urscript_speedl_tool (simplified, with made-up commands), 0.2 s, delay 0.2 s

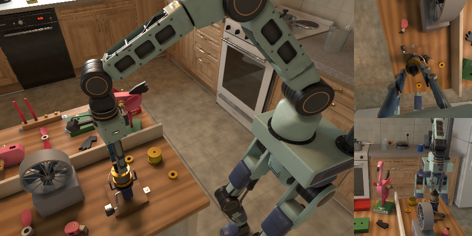R -181 551 452, 0 100 -2, -58 1 81, 46. Base. Camera 761, -1 65 76, 100 1 0

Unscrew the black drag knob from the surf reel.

speedl(in_tool([0.000, 0.000, 0.000, -0.03, -0.02, -0.84]), a=5)
rq_move(255)
set_base([0.000, 0.000, 0.00])
